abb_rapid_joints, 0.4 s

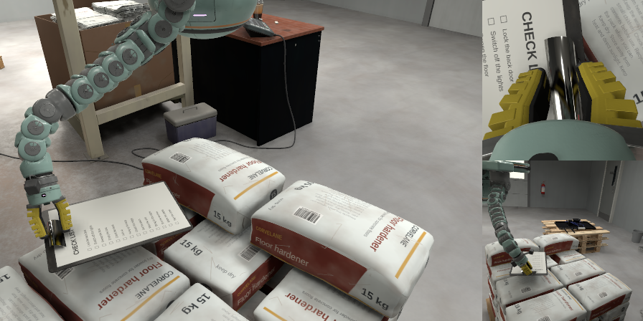R joints 69 19 -17 2 16 -22 96, 672 -195 804, 43 34 -84, 61 -79 -1, 27. Torso joints 634. Camera 1286 340 1412, -84 -14 -52, -17 99 0
MoveAbsJ [69.2,19.2,-17.4,2.3,16.2,-21.8,96.3], vmax, fine, tool0;
g_MoveTo 26.8;
Set_torso [633.6];

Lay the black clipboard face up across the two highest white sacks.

MoveAbsJ [65.3,19.3,-14.9,2.4,19.1,-21.8,95.0], vmax, fine, tool0;
g_MoveTo 5.8;
Set_torso [652.6];
